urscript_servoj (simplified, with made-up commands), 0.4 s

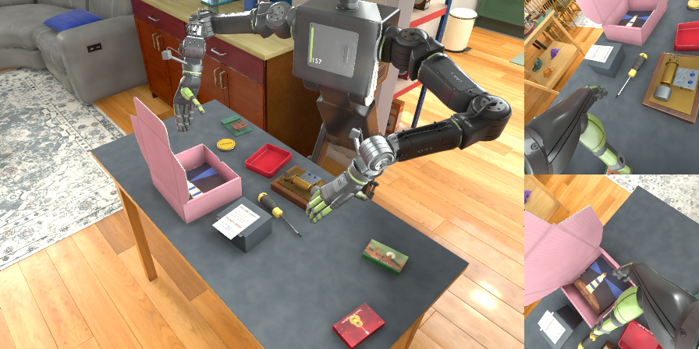R joints 42 76 -41 122 71 -72 140, 458 -290 219, 40 69 -60, 19 -70 -68, 96, tips 16 -12 123, 21 106 124, 4 107 125, -13 107 121, -28 105 102. L joints 74 59 -84 100 91 -61 -5, 454 231 127, -28 6 -96, -66 71 24, 96, tips 15 28 114, 21 -121 115, 4 -121 116, -12 -123 111, -29 -119 91. Torso joints 465. Base. Camera 1196 517 898, -62 -45 -65, -58 82 -1
right: servoj([0.7400, 1.3297, -0.7168, 2.1333, 1.2384, -1.2638, 2.4391])
right: rq_move(0)
right: set_thumb([0.016, -0.012, 0.123])
right: set_index([0.021, 0.106, 0.124])
right: set_middle([0.004, 0.107, 0.125])
right: set_ring([-0.013, 0.107, 0.121])
right: set_little([-0.028, 0.105, 0.102])
left: servoj([1.2852, 1.0258, -1.4652, 1.7387, 1.5939, -1.0659, -0.0932])
left: rq_move(0)
left: set_thumb([0.015, 0.028, 0.114])
left: set_index([0.021, -0.121, 0.115])
left: set_middle([0.004, -0.121, 0.116])
left: set_ring([-0.012, -0.123, 0.111])
left: set_little([-0.029, -0.119, 0.091])
set_torso([0.465])
set_base([0.000, 0.000, 0.0000])

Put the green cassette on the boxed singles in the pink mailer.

right: servoj([0.7410, 1.3273, -0.7174, 2.1314, 1.2375, -1.2656, 2.4386])
right: set_index([0.021, 0.105, 0.125])
right: set_middle([0.004, 0.107, 0.126])
left: servoj([1.1317, 1.1789, -1.3576, 1.5550, 1.9318, -1.1044, -1.0378])
left: set_middle([0.004, -0.122, 0.116])
set_base([0.000, 0.000, -0.0003])
